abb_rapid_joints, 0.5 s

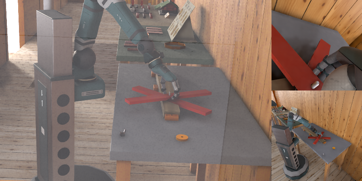R joints 67 7 124 8 12, 277 -449 879, 14 -1 -99, 24 -97 5, 43, tips 16 17 125, 21 77 125, 4 73 124. Torso joints 471. Base. Camera -757 -1937 1509, 47 82 -32, 87 -49 5
MoveAbsJ [66.7,7.0,124.2,8.4,12.1], vmax, fine, tool0;
g_MoveTo 43.4;
Set_thumb [16.2,17.0,124.5];
Set_index [21.1,77.3,125.3];
Set_middle [4.4,73.4,124.4];
Set_torso [471.5];
Set_base [0.0,0.0,0.0];

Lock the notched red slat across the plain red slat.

g_MoveTo 30.4;
Set_thumb [16.2,16.9,124.5];
Set_index [21.1,77.5,125.3];
Set_middle [4.4,74.0,124.5];
